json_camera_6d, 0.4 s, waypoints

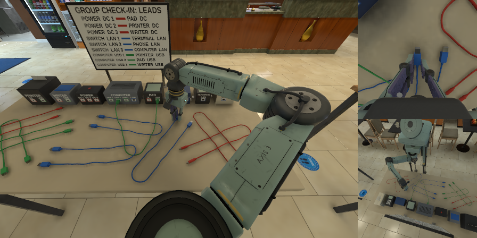R -8 -10 647, 1 69 73, 85 38 -37, 15. Base. Head 0 46. Camera 1293, 0 -70 -72
{"arm": {"position": [-0.008, -0.010, 0.647], "rotation": [0.533, -0.620, 0.576, 0.846, 0.380, -0.373], "gripper": 0.015}, "base": [0.000, 0.000, 0.000], "head": [-0.001, 0.801]}

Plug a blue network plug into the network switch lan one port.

{"arm": {"position": [-0.030, -0.067, 0.649], "rotation": [0.153, -0.730, 0.666, 0.988, 0.110, -0.107], "gripper": 0.000}, "base": [0.000, 0.000, 0.000], "head": [0.001, 0.801]}
